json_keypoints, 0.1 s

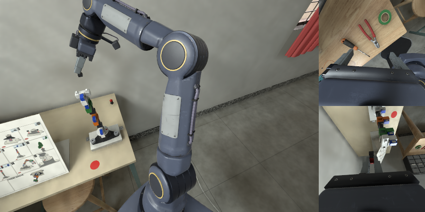R 522 -284 410, 34 46 -82, -80 59 0, 12. L 191 470 234, 0 0 -100, 17 -99 0, 110. Base. Camera 15 -65 715, 37 -56 -74, -83 -56 0
{"right": {"points": [480.8, -340.0, 508.5, 534.6, -293.9, 410.3, 509.0, -275.0, 410.3]}, "left": {"points": [190.7, 470.7, 354.1, 201.4, 406.3, 234.3, 179.7, 534.5, 233.9]}, "base": [0.0, 0.0, 0.000]}

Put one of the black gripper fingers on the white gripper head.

{"right": {"points": [476.0, -329.5, 506.7, 525.1, -279.9, 408.6, 509.0, -268.0, 408.6]}, "left": {"points": [190.6, 470.5, 354.1, 201.5, 406.1, 234.3, 179.9, 534.2, 233.9]}}
